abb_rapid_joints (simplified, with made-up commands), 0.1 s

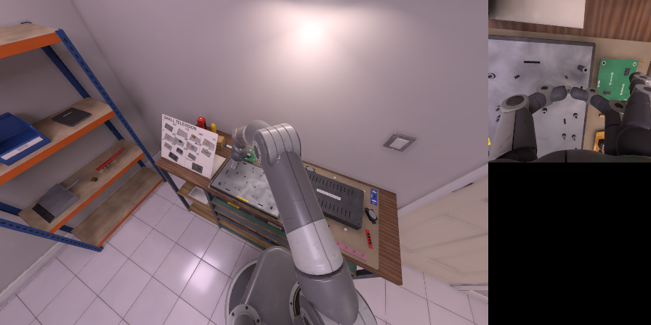R joints -48 57 -2 77 -5 39 32, 554 524 929, 14 17 -97, 99 1 15, 5, tips 0 -17 158, 30 111 168, 0 11 160, -30 111 168. Torso joints 879. Base. Head 28 52. Camera 7 193 1742, 54 29 -79, 47 -88 0
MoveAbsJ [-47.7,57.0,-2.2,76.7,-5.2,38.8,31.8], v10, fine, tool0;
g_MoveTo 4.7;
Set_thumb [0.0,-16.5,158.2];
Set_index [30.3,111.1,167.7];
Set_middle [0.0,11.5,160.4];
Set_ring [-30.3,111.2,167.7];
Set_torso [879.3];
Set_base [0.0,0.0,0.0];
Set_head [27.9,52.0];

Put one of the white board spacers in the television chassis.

MoveAbsJ [-49.0,58.9,-3.0,74.0,-5.1,39.2,33.6], v150, fine, tool0;
g_MoveTo 0.0;
Set_thumb [0.0,-15.2,157.2];
Set_index [30.3,110.8,167.9];
Set_middle [0.0,7.6,158.6];
Set_ring [-30.3,110.8,167.9];
Set_head [27.8,51.9];
